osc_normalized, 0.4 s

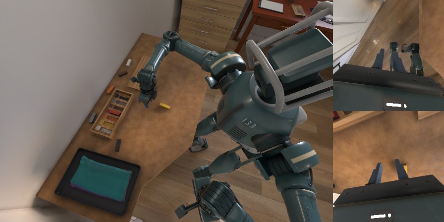R 403 -271 75, 0 0 -100, -66 -75 0, 36. L 360 222 181, 0 0 -100, -18 -98 0, 24. Base. Camera 491 174 808, -20 -44 -88, -94 33 5

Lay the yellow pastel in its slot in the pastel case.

[-0.369, 0.053, -0.011, 0.002, -0.005, -0.037, 0.34, 0.000, 0.000, 0.000, 0.000, 0.000, 0.000, 0.56, 0.000, 0.000, 0.000]
